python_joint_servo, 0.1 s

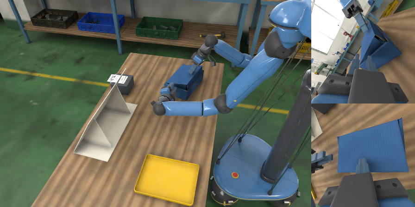R joints -28 13 111 2 -97 30, 519 28 129, 37 25 -89, 3 -97 -25, 0. L joints 24 20 65 82 -102 -162, 557 190 111, 20 -97 -13, -42 3 -91, 23. Torso joints 664. Base. Camera 28 1171 1027, 40 -61 -69, -85 -52 -4
right.servo_j([-0.488, 0.228, 1.931, 0.043, -1.697, 0.527])
right.gripper.move(0.000)
left.servo_j([0.416, 0.353, 1.139, 1.426, -1.775, -2.832])
left.gripper.move(0.023)
torso.move(0.664)
base.move(0.000, 0.000, 0.000)

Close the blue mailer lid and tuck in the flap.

right.servo_j([-0.495, 0.198, 1.915, 0.039, -1.651, 0.531])
left.servo_j([0.446, 0.326, 1.216, 1.408, -1.745, -2.789])
